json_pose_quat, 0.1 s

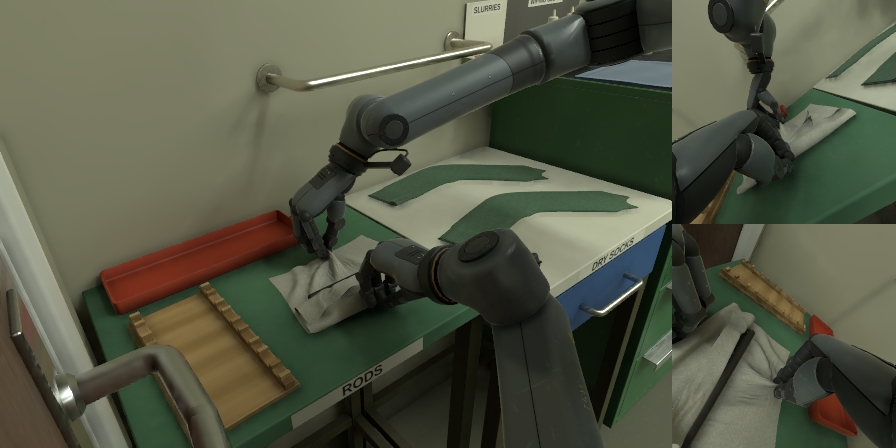R 625 70 29, 5 -2 -100, 30 95 0, 0, tips 16 38 125, 24 50 125, 6 50 126, -13 48 121. L 469 83 21, 40 -5 -92, -91 12 -40, 0, tips 16 -41 123, 24 -52 125, 6 -51 124, -13 -52 121. Camera 125 480 425, 66 -58 -48, -69 -72 -7
{"right": {"position": [0.625, 0.070, 0.029], "rotation": [0.027, 0.154, 0.988, -0.005], "gripper": 0.000, "thumb": [0.016, 0.038, 0.125], "index": [0.024, 0.050, 0.125], "middle": [0.006, 0.050, 0.126], "ring": [-0.013, 0.048, 0.121]}, "left": {"position": [0.469, 0.083, 0.021], "rotation": [0.138, -0.645, 0.736, -0.152], "gripper": 0.000, "thumb": [0.016, -0.041, 0.123], "index": [0.024, -0.052, 0.125], "middle": [0.006, -0.051, 0.124], "ring": [-0.013, -0.052, 0.121]}}

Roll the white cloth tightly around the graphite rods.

{"right": {"position": [0.623, 0.068, 0.038], "thumb": [0.022, 0.078, 0.104], "index": [0.022, 0.027, 0.113], "middle": [0.006, 0.037, 0.118]}, "left": {"position": [0.470, 0.083, 0.021], "thumb": [0.017, -0.043, 0.122], "index": [0.024, -0.050, 0.124], "middle": [0.006, -0.050, 0.124], "ring": [-0.013, -0.052, 0.120]}}
